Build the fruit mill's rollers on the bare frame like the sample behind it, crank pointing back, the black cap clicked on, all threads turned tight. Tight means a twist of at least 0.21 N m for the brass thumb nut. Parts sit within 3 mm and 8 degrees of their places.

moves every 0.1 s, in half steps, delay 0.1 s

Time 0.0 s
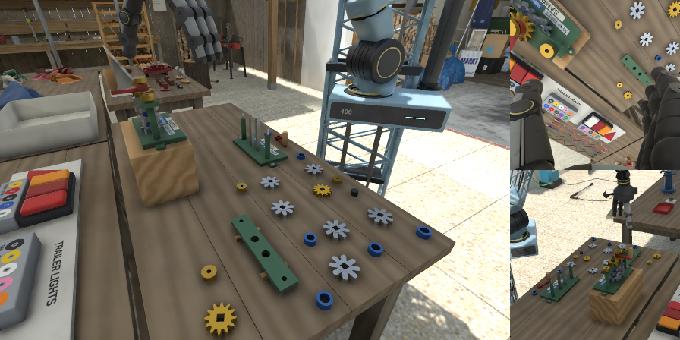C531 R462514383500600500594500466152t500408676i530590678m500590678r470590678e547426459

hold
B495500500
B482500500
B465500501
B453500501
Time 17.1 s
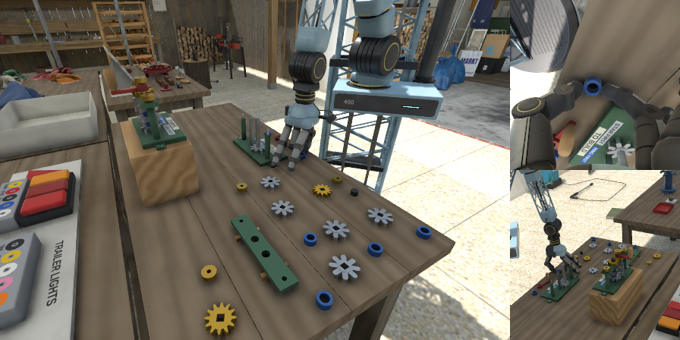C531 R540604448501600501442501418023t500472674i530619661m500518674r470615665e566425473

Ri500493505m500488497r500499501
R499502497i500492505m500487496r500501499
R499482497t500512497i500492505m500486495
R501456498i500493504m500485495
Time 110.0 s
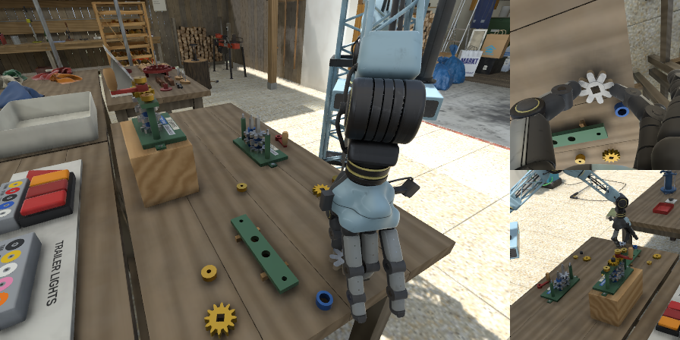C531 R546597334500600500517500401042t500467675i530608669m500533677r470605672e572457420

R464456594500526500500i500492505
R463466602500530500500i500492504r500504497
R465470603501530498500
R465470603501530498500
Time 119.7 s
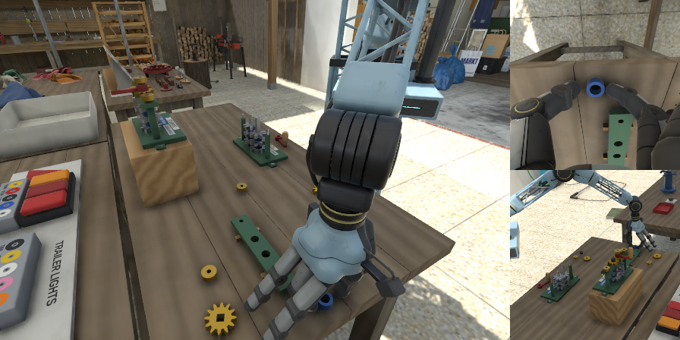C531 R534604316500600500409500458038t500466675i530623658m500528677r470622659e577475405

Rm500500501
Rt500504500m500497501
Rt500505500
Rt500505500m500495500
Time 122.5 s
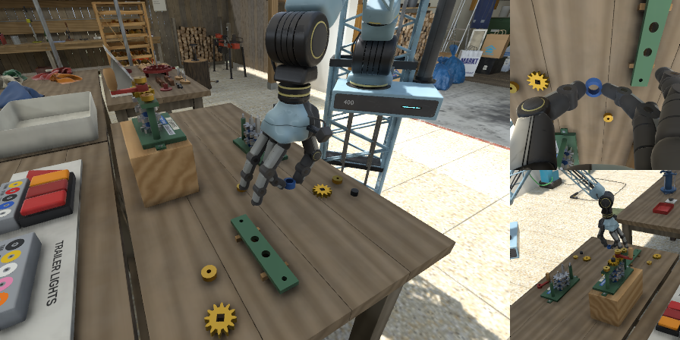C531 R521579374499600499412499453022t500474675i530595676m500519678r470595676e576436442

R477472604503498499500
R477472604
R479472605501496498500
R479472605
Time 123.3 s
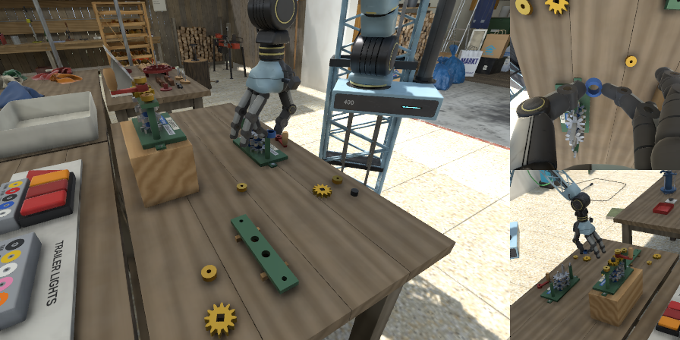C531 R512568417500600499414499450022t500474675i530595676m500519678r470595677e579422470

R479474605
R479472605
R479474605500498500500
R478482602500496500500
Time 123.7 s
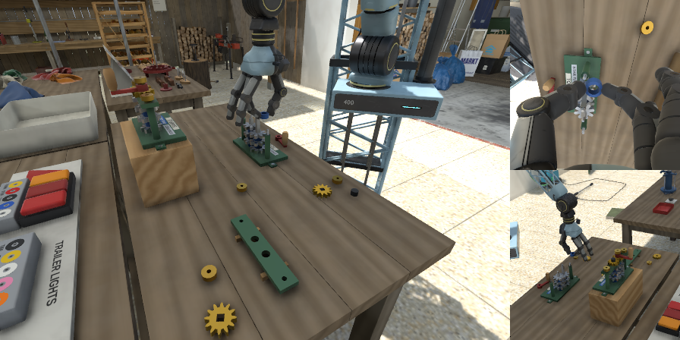C531 R508562439500600500414500448022t500474675i530595676m500519678r470595677e583417482

R480496594
R485518561503498499500
R495532531
R499526508
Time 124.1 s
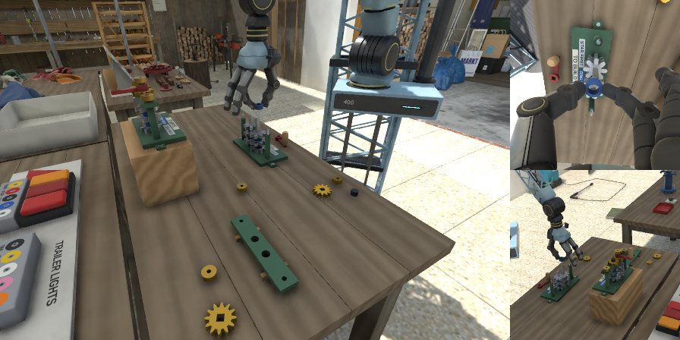C531 R504563455500600499416500447022t500474675i530595676m500519678r470595677e584416489

R499510502
hold
hold
hold
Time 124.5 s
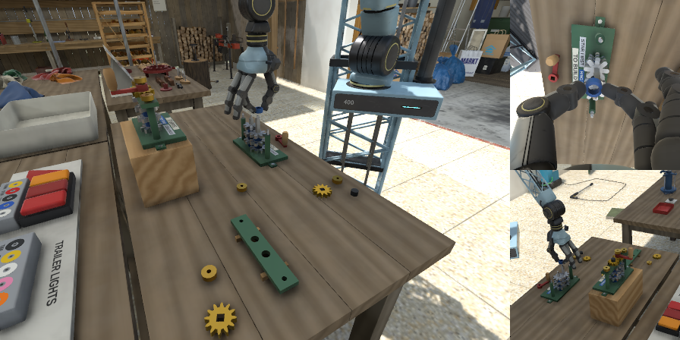C531 R504565456500600500416500446022t500474675i530595676m500519678r470595677e582417488

hold
R496506498
R494512495
R495520496
R498524499
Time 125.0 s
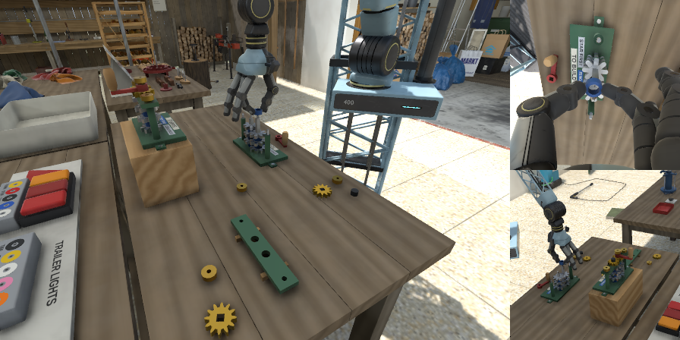C531 R503567455500600500416500446022t500474675i530595676m500519678r470595677e581417487

R499526502
R500528500
R500534500
R500538500
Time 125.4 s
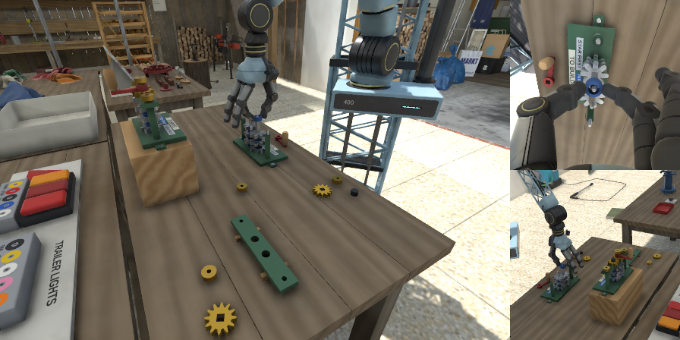C531 R503573455500600500416500446021t500475675i530595676m500519678r470595677e577419484

R500540500
R500534500
R500528500
R500520500
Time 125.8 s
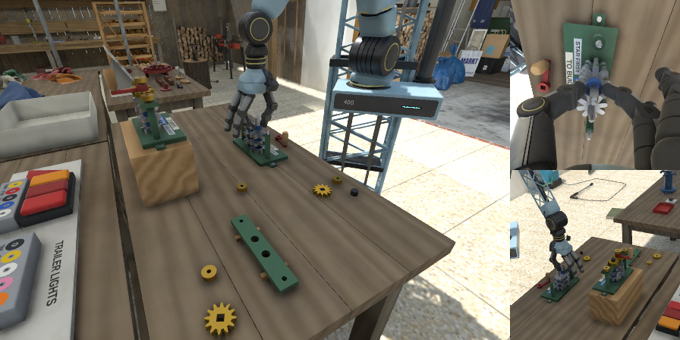C531 R503580455500600500416500447021t500475675i530595676m500519678r470595677e572421480

R500512500
hold
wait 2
Rt500507498m500489496
R502502501t500499500m500499500
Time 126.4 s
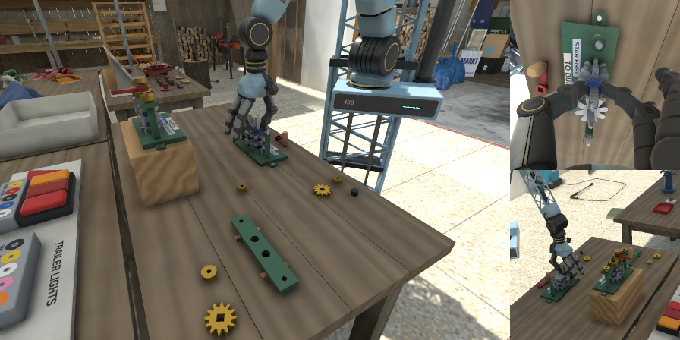C531 R503583455500600500416500446021t500475675i530595676m500519678r470595677e570422479

Rm500501500
R500496500
R500474500t500499500
R501452494m500500499
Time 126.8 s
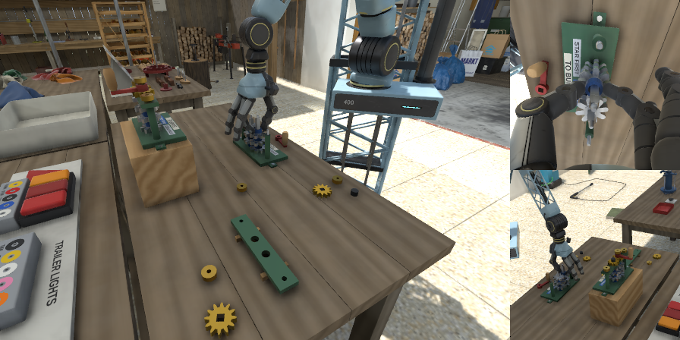C531 R503583455500600500416500446025t500473676i530595676m500522678r470595677e570422479

R501434470t500495500i500502499m500505500r500502499
R500434441t500490500i500515492m500512500r500516491
R500460412t500489500i500517491m500514500r500517491
R501492395500502500500t500491500i500516490m500511500r500516490
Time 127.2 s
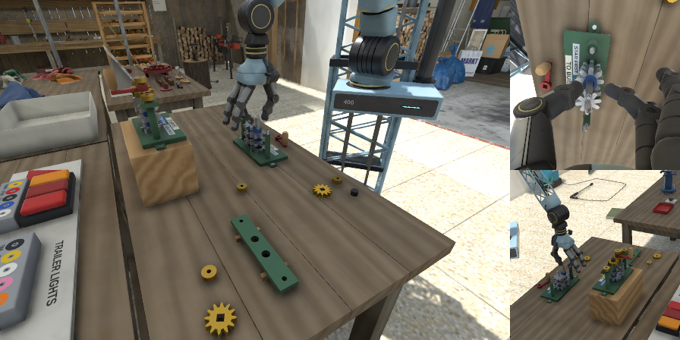C531 R503571449500600500416500446035t500468676i530599674m500526678r470599674e577419482

R502516384t500495500i500515489r500515489
R502520384t500499500i500513490r500513490
R503520387
R503520387500502500500r500504496
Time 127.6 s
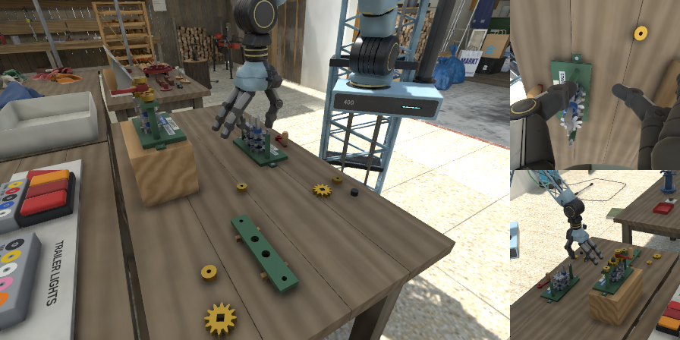C531 R504571427500600500415500447053t500461676i530620661m500537678r470620661e575423472

R503522385
R503522385i500501499r500501498
R503520387497500501500r500503497
R500520388r500503497
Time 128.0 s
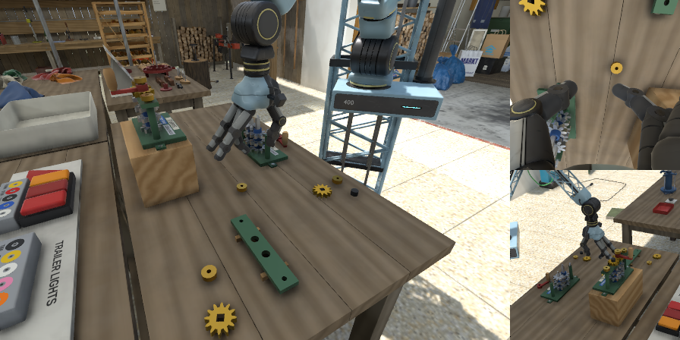C531 R505576403500600501415501448053t500461676i530624658m500537678r470620661e571429457

R501520386497502501500
R503520387r500503497
R503520387r500506495
R503520387
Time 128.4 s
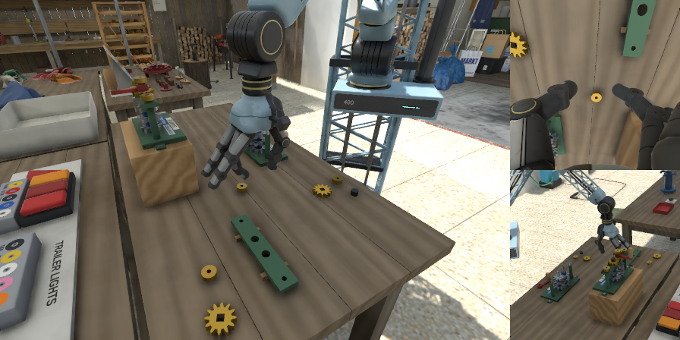C531 R505580380500600501414501449053t500461676i530624657m500537678r470618663e569438443

R501522386r500505496
R503522387r500503497
R502528393499502502500
R501538406
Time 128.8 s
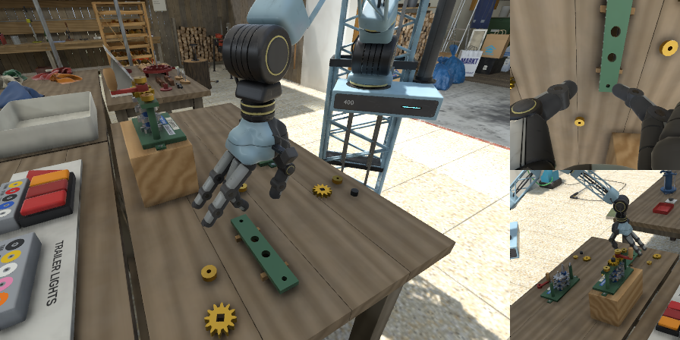C531 R506584356500600501414501449053t500461676i530624657m500537678r470623658e567450430

R499546438
R500546471
R501528494
hold
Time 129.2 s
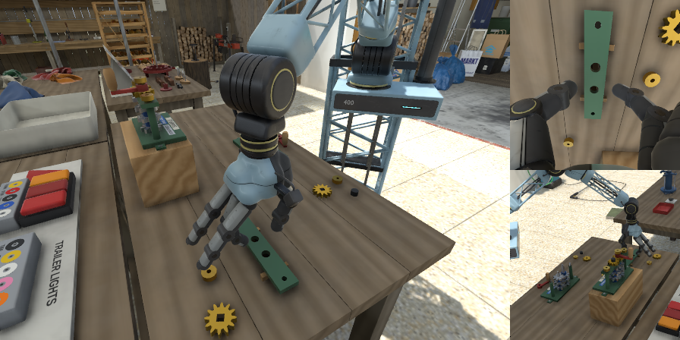C531 R506593343500600501414501450053t500461676i530624657m500537678r470625657e565461420

hold
hold
R498512504
R499526506
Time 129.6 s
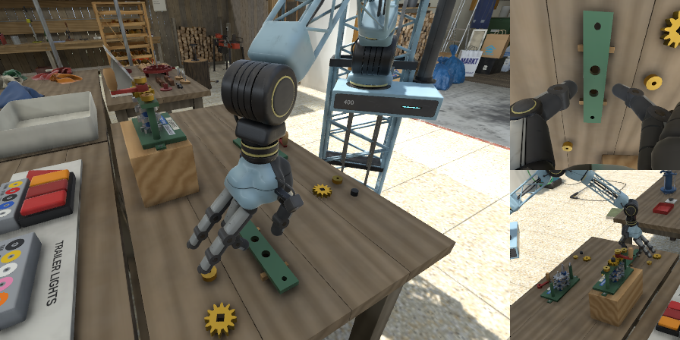C531 R506594342500600500414500450053t500461676i530624657m500537678r470625657e565462419

R499532506
R498528504
R499524502
R499522502
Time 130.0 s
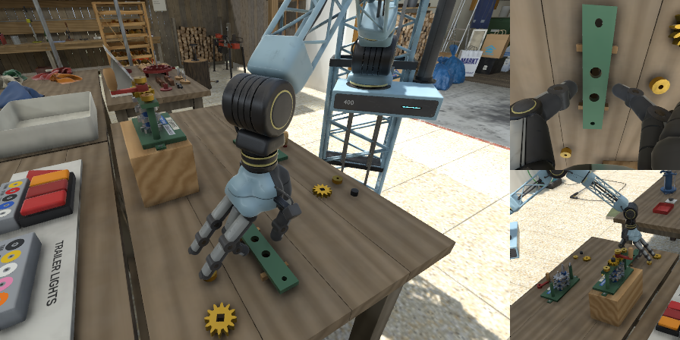C531 R506600343500600500414500450053t500461676i530624657m500537678r470625657e564464418

R500514500
hold
hold
hold
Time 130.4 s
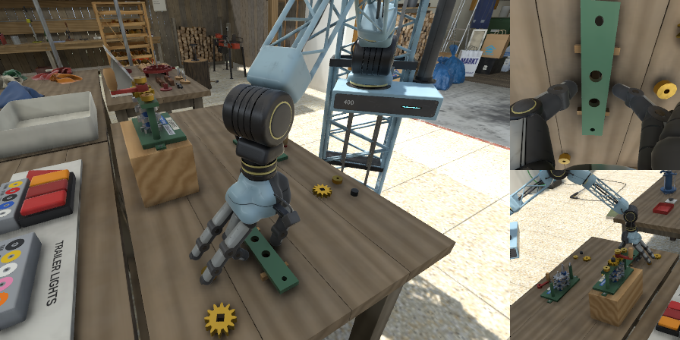C531 R506603343500600500414500450053t500461676i530624657m500537678r470625657e563466417

Rt500503500m500497500
Rt500505500m500495500
Rt500505500
Rt500505500m500495500
Rt500505500m500496500
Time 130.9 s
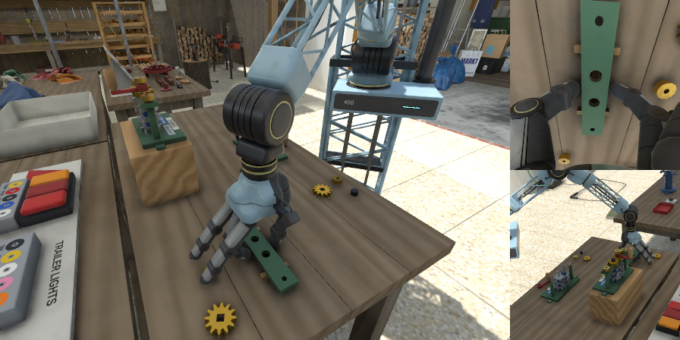C531 R506603343500600500414500450044t500465676i530624657m500533678r470625657e563465417

Rt500505500m500496500
Rt500505500m500496500
Rt500501500m500499500
Rt500508497i500497503m500487496r500497503
Rt500517494i500493506m500473490r500493506
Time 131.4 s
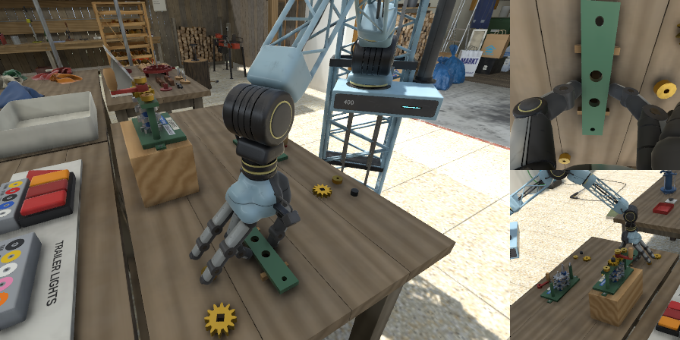C531 R506603343500600500414500450037t500469676i530624657m500529678r470625657e563465417

Rt500524491i500493506m500465485r500493506
Ri500492506r500492506
R500486500t500524491i500492506m500465485r500492506
R502466501t500523492i500492506r500492506
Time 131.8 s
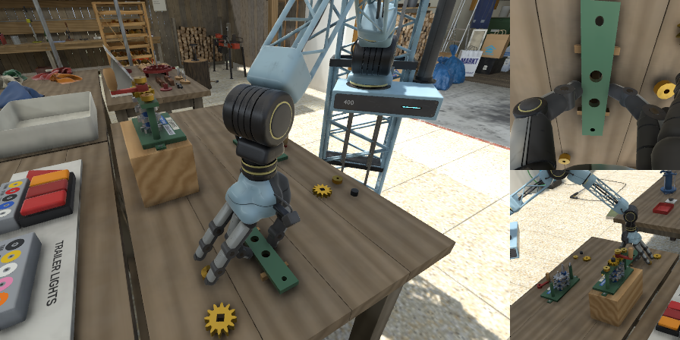C531 R506603343500600500414500450033t500471675i530616664m500527677r470616664e563466417

R501446518i500492505r500492505
R499436546i500492505r500492505
R495440575i500492505r500492505
R495454594i500492505r500492505
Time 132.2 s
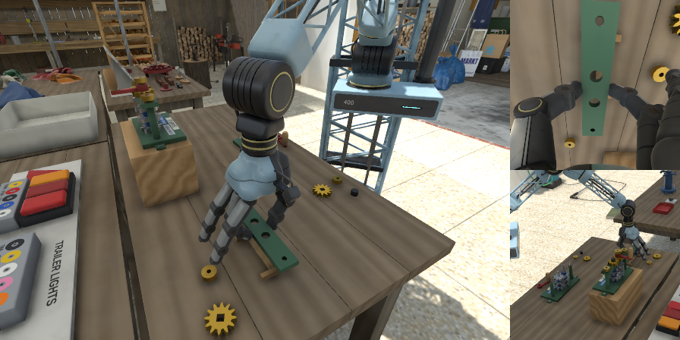C531 R505592349499600500414499450033t500471675i530606671m500527677r470606671e565459422

R495466603
R496470606
R496468606
R495468608
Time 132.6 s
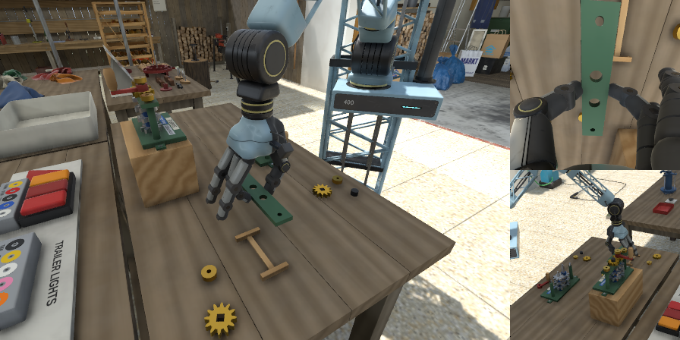C531 R504585370499600500414499450033t500471675i530599675m500527677r470600675e567445435

R496468606
R496470606501502498500
R496470606
R496468606
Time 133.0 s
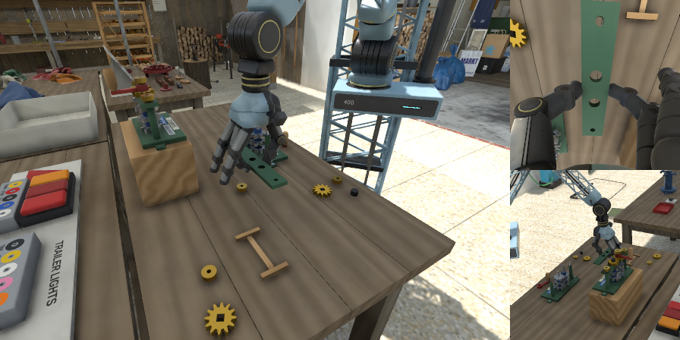C531 R504579392499600499413499450033t500471675i530599675m500527677r470599675e569435449

R496468606
R497470604
R496470606
R496468606
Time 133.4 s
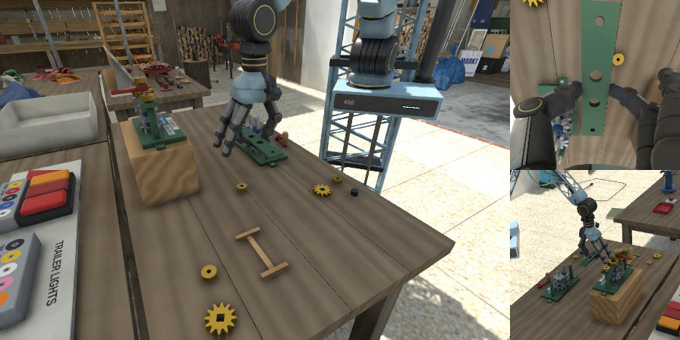C531 R503573414500600499413499450033t500471675i530599675m500527677r470599675e572427463

R496468606
R497470604
R497470604
R496468606
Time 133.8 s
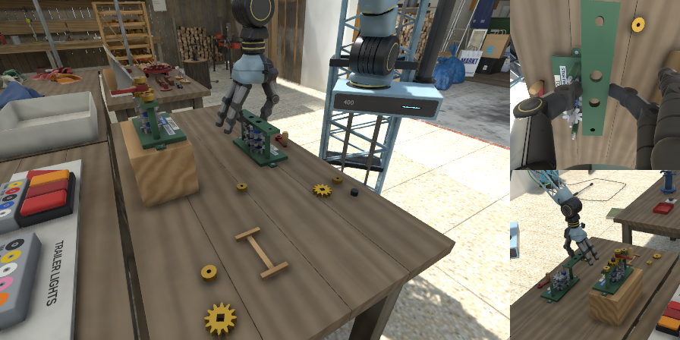C531 R502567436500600499413499450033t500471675i530599675m500527677r470599675e577421476

R495474603
R497486599
R498504578
R497524545
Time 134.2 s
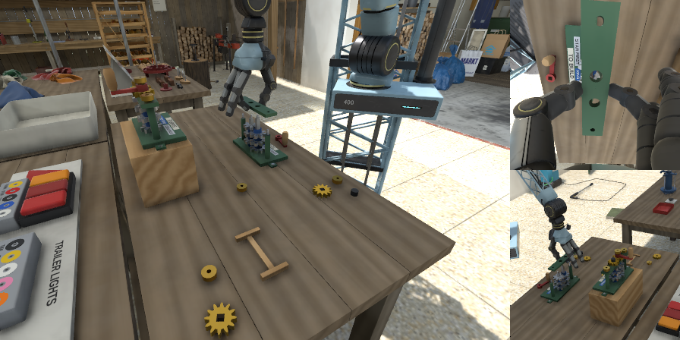C531 R501563457500600499413499450033t500471675i530599675m500527677r470599675e582417488

R499530517
R498518504
hold
hold
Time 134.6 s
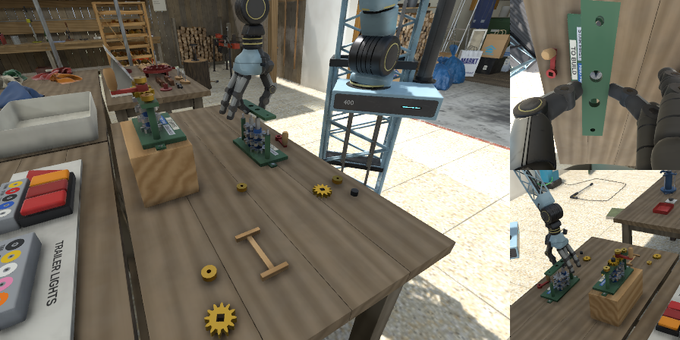C531 R501567461500600500413500450033t500471675i530599675m500527677r470599675e579417487

hold
hold
R502510501
R502522501
R500528500
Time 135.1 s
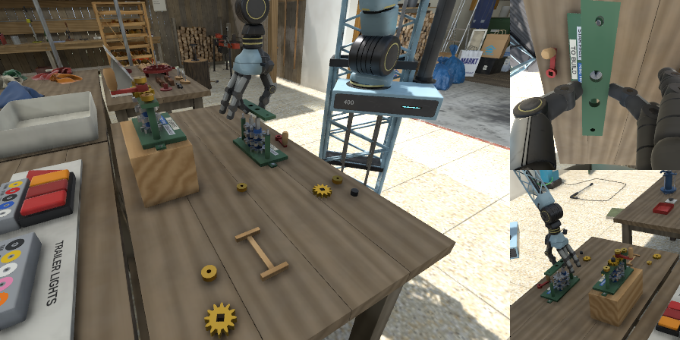C531 R501568461500600500413500450033t500471675i530599675m500527677r470599675e579417487

R500528500
R500526500
R500526500
R500524500
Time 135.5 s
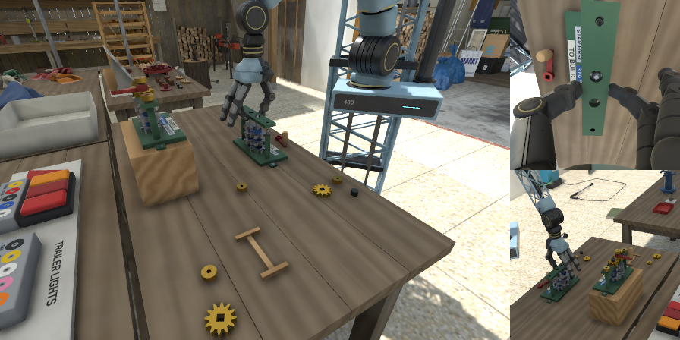C531 R501574461500600500413500450033t500471675i530599675m500527677r470599675e575419484

R500524500
R502520501
R502518501
R500512500
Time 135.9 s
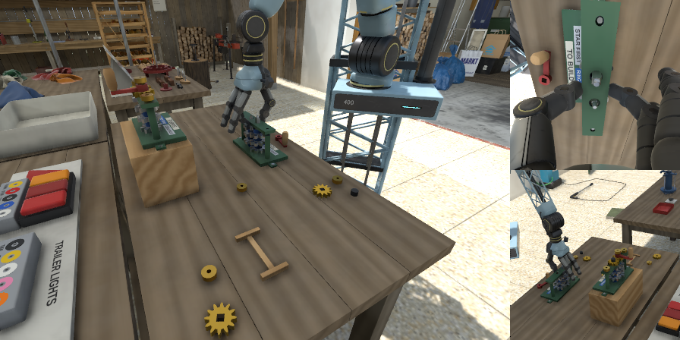C531 R501579461500600500413500450033t500471675i530599675m500527677r470599675e571421482

hold
hold
hold
hold
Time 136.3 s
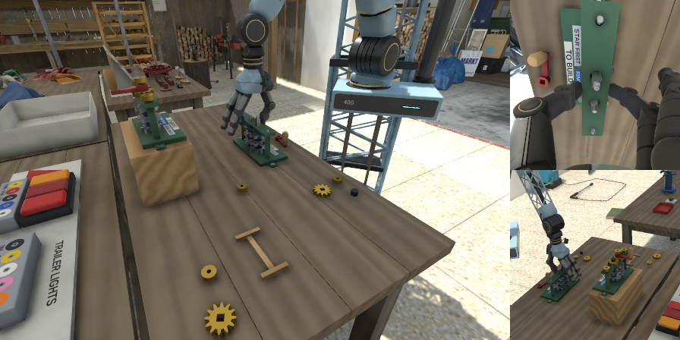C531 R501581461500600500413500450033t500471675i530599675m500527677r470599675e570421481

R500500500t500517494m500473490
Rt500506499m500490498
Rt500499500m500500501
R500494500m500501500
R501476498
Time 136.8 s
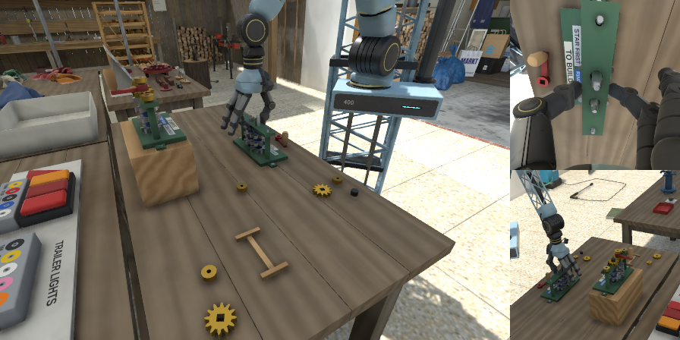C531 R501581461500600500413500450037t500469676i530599675m500529678r470599675e570421481

R500452496500498500500t500500499m500500499
R498428479500490500500t500497499m500502499
R496420461500482500500t500494500i500511494m500505500r500510494
R492440439501474498500i500514491m500505501r500518489
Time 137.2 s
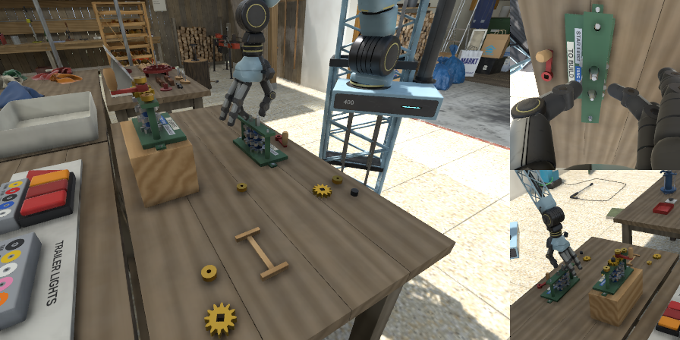C531 R500570458499600500416499446039t500468675i530600675m500530677r470600675e576419485

R489468423501466498500t500496501i500512492r500518487
R487498413501462498500i500513490m500502500r500512491
R488514414500462500500i500515488r500509492
R488522415499462502500i500512490r500507495
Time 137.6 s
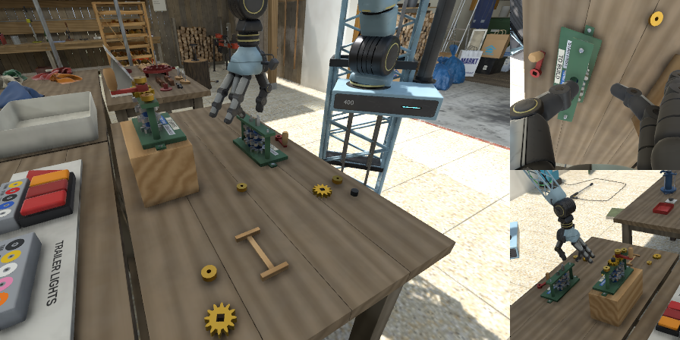C531 R498564442500600500431501428048t500463676i530615666m500535678r470619662e577419482

R488524414500462500500i500505496
R488524414498462499500i500505496
R488522415498462499500
R488524415497462501500
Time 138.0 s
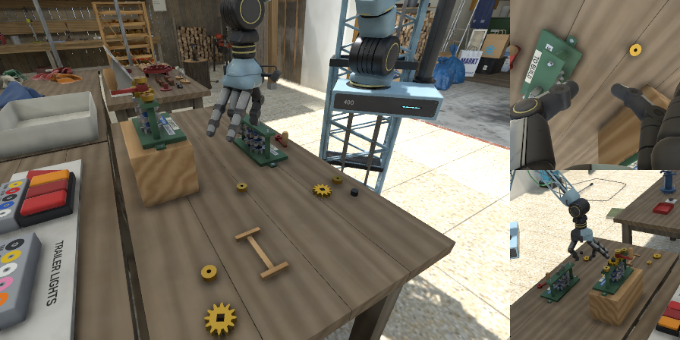C531 R496569424501600500453501412049t500463676i530622659m500535678r470624657e570424473

R488530415499462502500
R489546416499464502500i500503497
R491562422498466499500
R492582439498472499500
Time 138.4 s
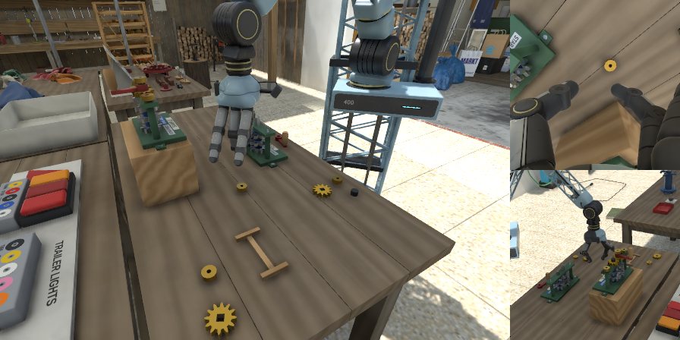C531 R494577407500600501478501402049t500463676i530623659m500535678r470624657e562430463

R493590457499480502500
R497578477499490502500
R500556489497496501500
R498530499
